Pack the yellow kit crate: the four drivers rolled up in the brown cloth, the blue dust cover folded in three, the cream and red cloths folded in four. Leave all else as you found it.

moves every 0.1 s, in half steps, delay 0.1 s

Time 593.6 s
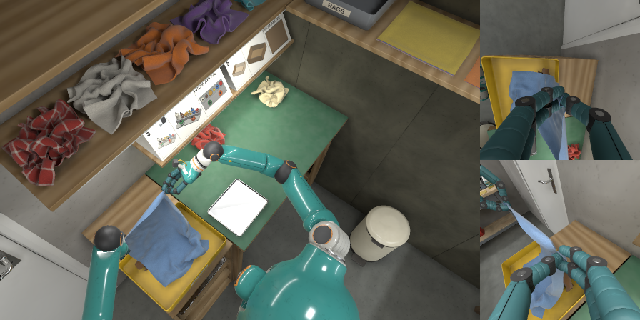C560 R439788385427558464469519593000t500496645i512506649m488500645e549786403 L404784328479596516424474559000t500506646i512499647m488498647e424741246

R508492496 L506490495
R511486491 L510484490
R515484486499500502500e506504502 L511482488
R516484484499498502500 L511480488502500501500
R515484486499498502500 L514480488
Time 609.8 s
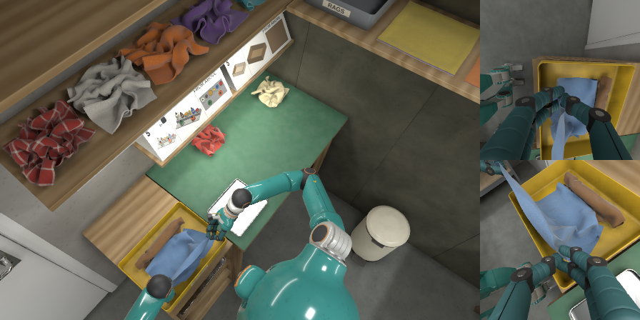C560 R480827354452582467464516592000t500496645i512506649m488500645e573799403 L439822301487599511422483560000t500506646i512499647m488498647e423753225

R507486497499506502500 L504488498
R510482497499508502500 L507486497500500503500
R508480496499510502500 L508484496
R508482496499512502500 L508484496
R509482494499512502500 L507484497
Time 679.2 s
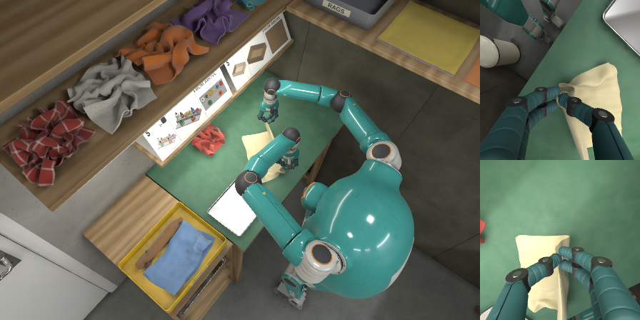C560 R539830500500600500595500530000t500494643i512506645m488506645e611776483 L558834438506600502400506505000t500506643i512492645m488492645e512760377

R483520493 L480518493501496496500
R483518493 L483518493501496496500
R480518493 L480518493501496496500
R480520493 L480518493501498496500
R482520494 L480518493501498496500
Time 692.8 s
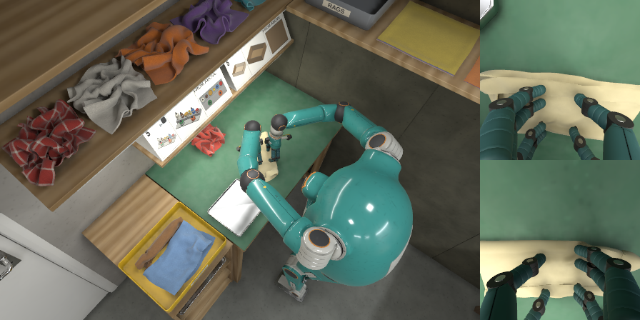C560 R544853466493600494529496405044t500469646i512530647m488530646e620799488 L524853460509600499471504596043t500531645i512470647m488470647e517776388

L500506500
R498504499 L500504500
R498504499i500499500 L500504500
R500506500 L500504500
L500506500
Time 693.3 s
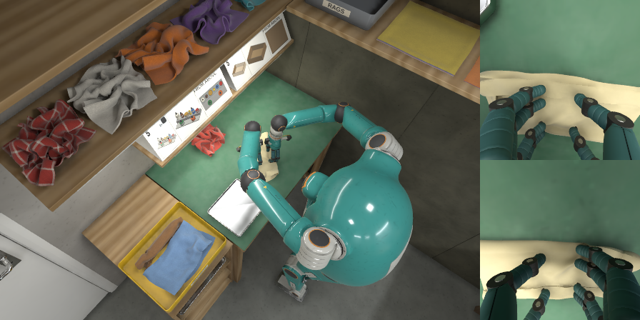C560 R544854466493600494529496404045t500469646i512532647m488530646e620799488 L524854460509600499471504596043t500531645i512470647m488470647e517777388

Rt500502499i500498499m500499500 L500506500t500497499i500503499m500502499
Rt500506499i500495499m500496500 Lt500494499i500506499m500505499
Rt500510498i500492498m500493499 L500504500501500498500t500490498i500508499m500508499
Rt500511498i500492499m500493499 Lt500491498i500508499m500507499
R500504497t500510498i500493499m500494499 Lt500492498i500509498m500506499
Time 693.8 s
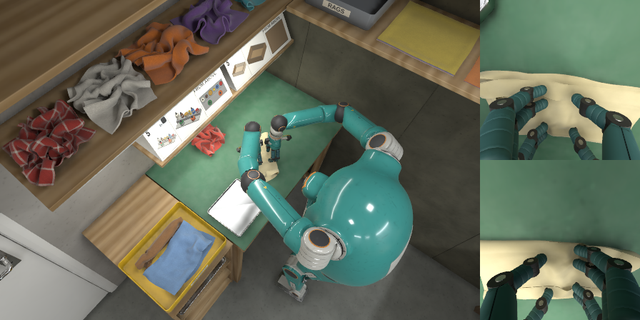C560 R544854466493600494529497404037t500473645i512528646m488526646e620799488 L524855459510599499471504595033t500524644i512473646m488476646e517777388

Rt500508498i500493499m500495499 Li500508499
Rt500506499i500493499m500495499 Lt500496500i500508499m500504500
L499500502t500498501
R499504502t500501501i500496500m500498500 Lt500500501i500504500m500501500
Rm500500501 L499502502
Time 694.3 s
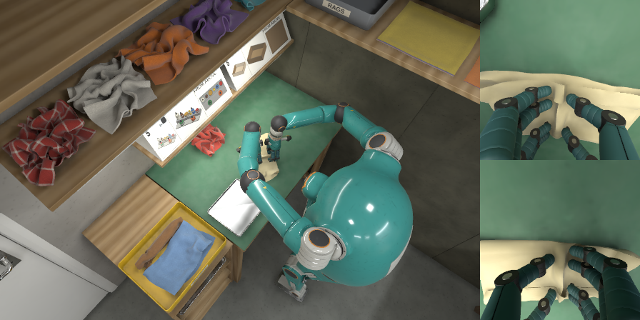C560 R544855465493600493530496405020t500484643i512522645m488519645e620800488 L524855459510599499471504595020t500518643i512480645m488481645e517778388

Rt500498502i500498501 Lt500502501i500501501m500500501
Rt500498501m500501501 Lm500499501
Ri500499501 L499504502t500502501i500500501
Rt500497501
hold
Rt500496501m500501500 Lt500503501i500499501m500498501
Rt500495502i500499501m500501501 Lt500502501m500499501
Rt500495502 L499502502t500502501
R499504504t500498501i500501500 Lt500500501m500502499
Rt500502500i500498500m500497499 Lt500496499i500503500m500505499
Rt500506498i500495499m500494498 Lt500492498i500506499m500508498
Rt500508498i500493499m500493498 Lt500491497i500507498m500508498
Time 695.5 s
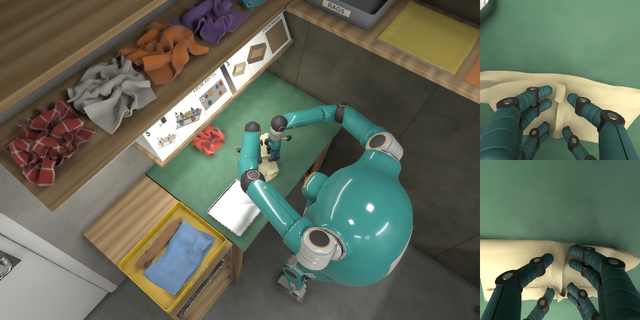C560 R544854465493600493530496405023t500482644i512522646m488521647e620799488 L524855460510600499471504596021t500519645i512480646m488481646e517777388

Ri500492498m500494498 Li500507498
Rt500505499i500492498m500496499 Lt500495499i500506499m500504499
Rt500503499i500492498m500496499 Lt500496499i500505499m500503499
Rt500503499m500497500 L500504500m500503500
Ri500494499 Li500504500m500503500
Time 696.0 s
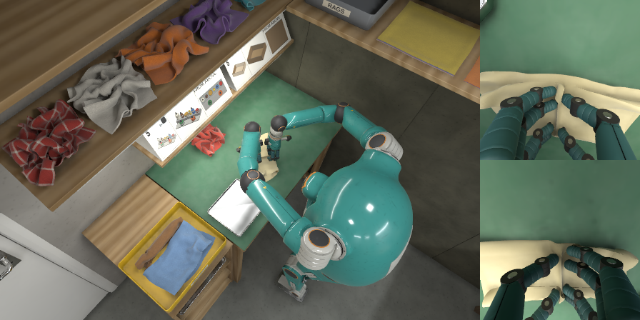C560 R544855465493600493530496405008t500490642i512517645m488513644e620800488 L524855460510600499471504596005t500510643i512487645m488489644e517778388

R499504502t500502500m500498500 Lt500498500
Rt500502500i500495499 Lt500499500m500501500
Rm500498500 Lt500500501i500501500m500499500
R499506502 Lt500501501i500500501m500499501
Rt500501500i500495500 Lt500502501m500498501
Rt500502500 Lt500499500i500502500m500501500
R499504504i500494500m500498500 L500506503t500497499i500503499m500503499
Rt500503499i500494499 Lt500497499
Lt500498500i500502500m500501500
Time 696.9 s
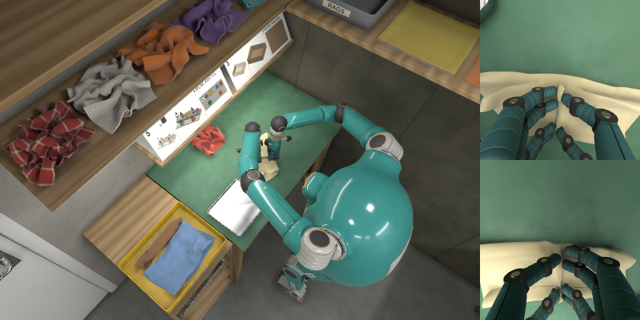C560 R544854465493600493530496405002t500493643i512514645m488509644e620800487 L524855459510600499471504595003t500510643i512488645m488491645e517778388

Rt500502500 Lt500499500
Rt500501500i500495499m500499500 Lt500500501i500501501
Rt500500501i500496500m500500501 Lt500501501m500500501
Rt500499501i500497500 Lt500502501i500501501m500499501
Rt500498501m500501500
Rt500498501i500497500m500501500
Rt500498501i500498500 Li500500501
Rt500498501i500498501m500501501
Rt500498501m500501501
Rt500499500i500497500 Lt500501501m500499500
Rt500504498i500494498m500496498
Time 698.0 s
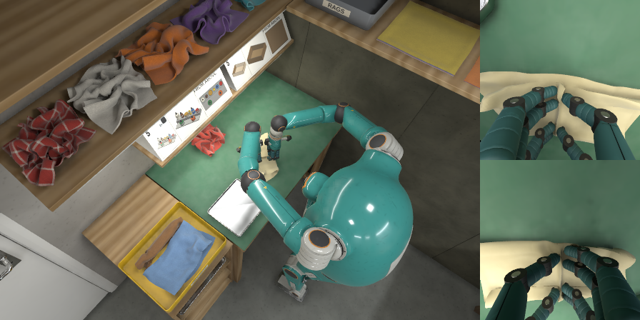C560 R544854465493600493530496405005t500491644i512514646m488511646e620799487 L524855459510600499471504595005t500511645i512488645m488490646e517778388

R499506504t500509496i500490497m500492497
Rt500511494i500488496m500490495
R499504504t500510496m500492497
Rt500508496i500490497
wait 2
Ri500491497
Rt500508496
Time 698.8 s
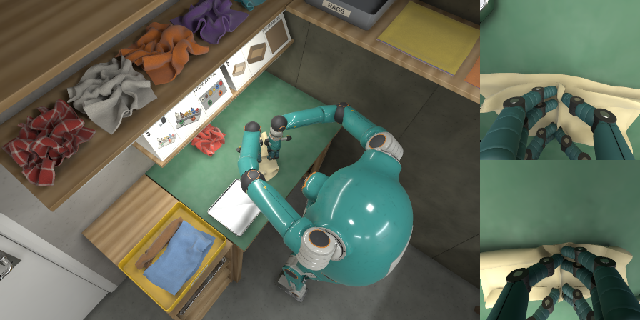C560 R544854465493600493529496405000t500496642i512510645m488507645e620800488 L524855460510600499471504595005t500511645i512488646m488489646e517777388

Lt500501500
Rm500492497 L500504500t500502500i500500501m500499500
L500500500t500504500i500498501m500497500
L499496502501500498500t500508500i500494501m500493500
L499494502t500505500i500495500m500495500
L497494500501500498500t500508500i500490500m500491500
L496494499501498496500t500504500i500495500m500496500
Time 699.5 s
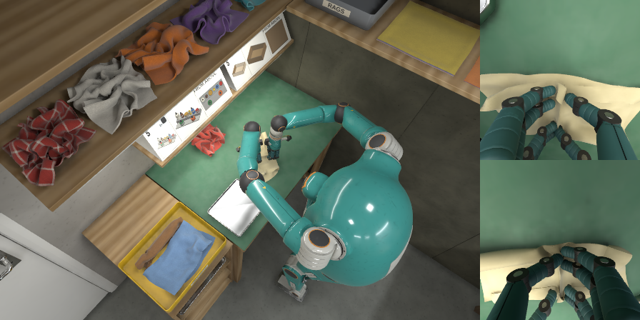C560 R544854465493600493529496405000t500496642i512509645m488507645e620800488 L524854460510599500471503596015t500517645i512485646m488485646e516777388

L493494500501498496500t500508500i500492500m500492500
L491496499501498496500t500504500i500496500m500496500
L492498497501498496500t500508500i500492500m500492500
L492498497501498496500t500504500i500496500m500496500
L491500499501498496500t500508500i500492500m500492500
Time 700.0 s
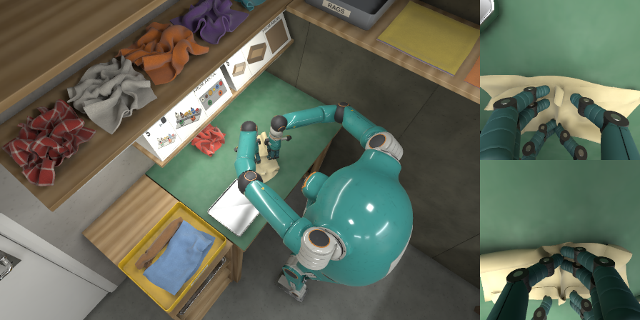C560 R544854466493600493529496405000t500496642i512509645m488507645e620799488 L522852459514599501469504595032t500525645i512476646m488476646e515777386

L490502497501496496500t500504500i500496500m500496500
L490506497500496497500t500507500i500493500m500493500
L491510499500498497500t500504500i500496500
L494512498t500504500i500496500m500495500
L496510499
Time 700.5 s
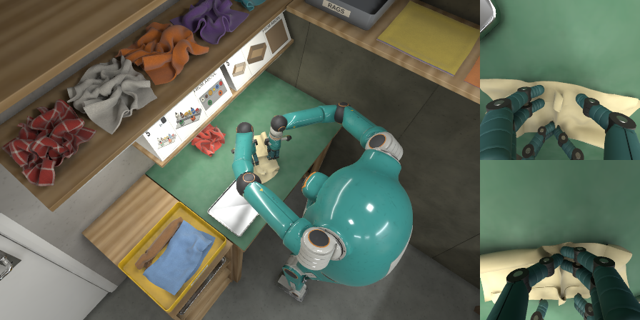C560 R544854465493600493529496405000t500496642i512509645m488507645e620799488 L520853458517599501467504594049t500534645i512467646m488468646e514778385

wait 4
L500502500
hold
L500502500
hold
hold
L497500500498496499500
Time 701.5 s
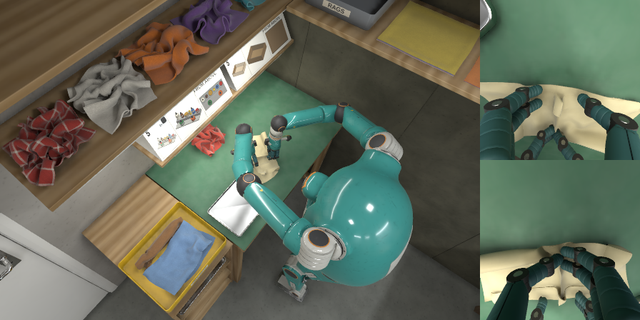C560 R544854465493600493529496405000t500496642i512509645m488507645e620799488 L519854458517598501467504594053t500536645i512466646m488465646e514778385

L494500498498494499500
hold
hold
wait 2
L500502500
L500504500
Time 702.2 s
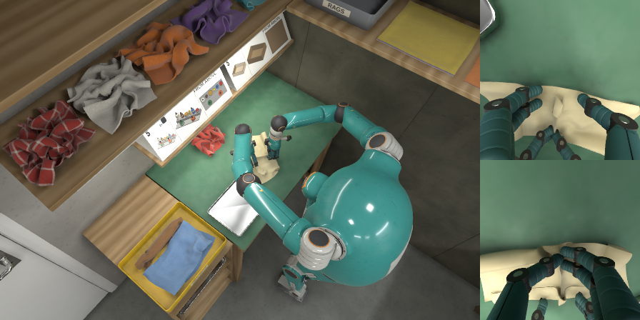C560 R544854465493600493529496405000t500496642i512509645m488507645e620799488 L518854458518598501464505593053t500536645i512466646m488465646e514778385

hold
L502504501t500498500i500501500m500501500
Lt500494500i500504500m500504500
Lt500490498i500507499m500507499
L500504500t500490498i500508499m500508499
hold
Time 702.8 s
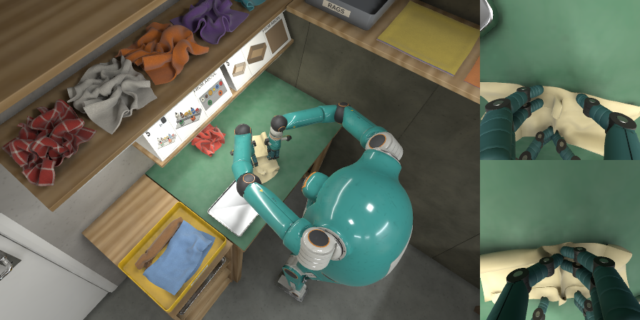C560 R544854465493600493529496405000t500496642i512509645m488507645e620799488 L519855458518598502464505593046t500532645i512468646m488468646e514779385

Lt500497500
Lt500499501
Lt500500501i500502500
Lt500501501m500500501
L500504500
Li500500501
L500502500t500503501i500498501m500498500
Lt500505501i500496501m500497500
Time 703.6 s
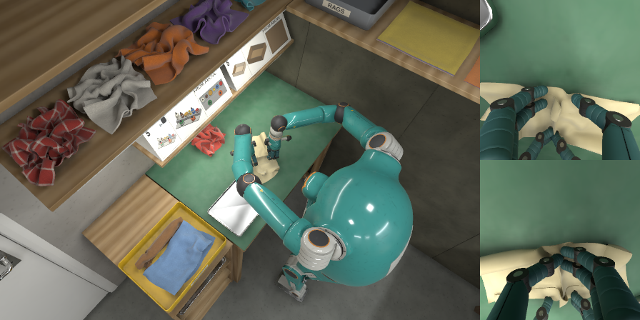C560 R544854465493600493529496405000t500496642i512509645m488507645e620799487 L519855458518598502464505593035t500526644i512474646m488473646e514779385

Lt500506501i500495500m500496500
Lt500507501
Lt500507501i500495500
Li500496501
Lt500506501i500498500
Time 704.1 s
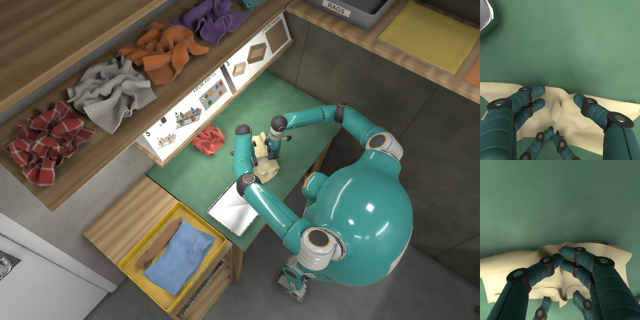C560 R544854465493600493529496405000t500496642i512509645m488507645e620800488 L519855458518598501464505593044t500530645i512469646m488469646e514779385

Lt500500501i500501500m500501500
Lt500495499i500505499m500504499
L499502502t500491498i500507499m500507499
Lt500490498i500508499m500507499
Lt500491498i500507499m500506499
Lt500495500m500504500
L502502501t500501501i500501500m500501500
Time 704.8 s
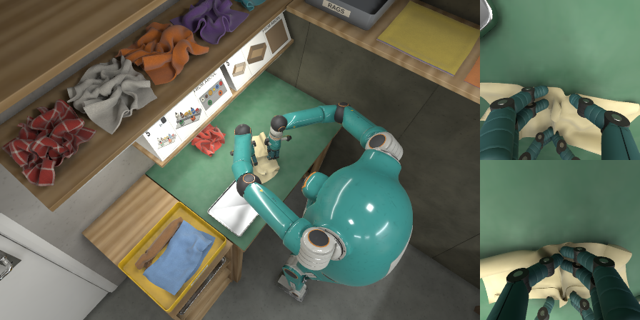C560 R544854465493600493529496405000t500496642i512509645m488507645e620800488 L519855458518598501464505593028t500521643i512475645m488476645e514779385

Li500500501m500500501
L500504500t500501501i500500501m500500501
Lt500501501
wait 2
Lt500502501
Lt500503501i500499501m500499500
L499504502t500505501i500498501m500498500
Lm500497500
L499502502t500506501i500497501
Lt500506501
Lt500500501i500500501m500501500
Lt500495499i500503499m500504499
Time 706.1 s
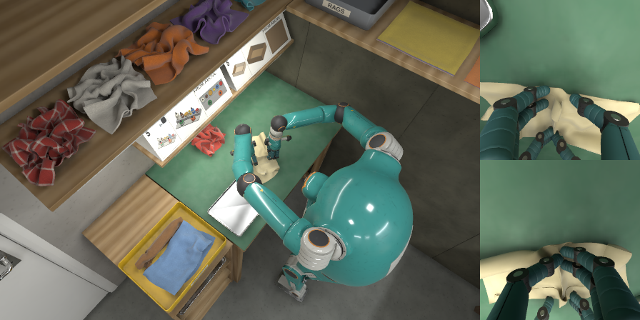C560 R544854465493600493529496405000t500496642i512509645m488507645e620800488 L519855458518598501464505593031t500524645i512477646m488475646e514779385

Lt500491498i500506499m500507499
Lt500491497i500507498m500507498
Lt500493498m500506499
Lt500495499i500506499m500505499
L500502500t500499500i500502500m500501500
